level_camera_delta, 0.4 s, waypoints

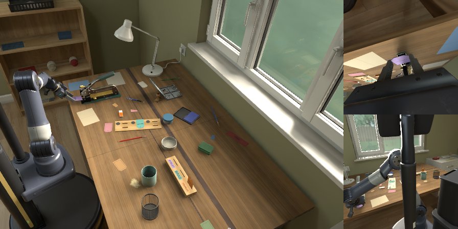R -606 1117 1392, 53 81 25, -44 1 90, 47. Base. Camera 1929, 4 66 75, 100 -5 0

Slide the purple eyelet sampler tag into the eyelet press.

R511501504502499497490 B500500500
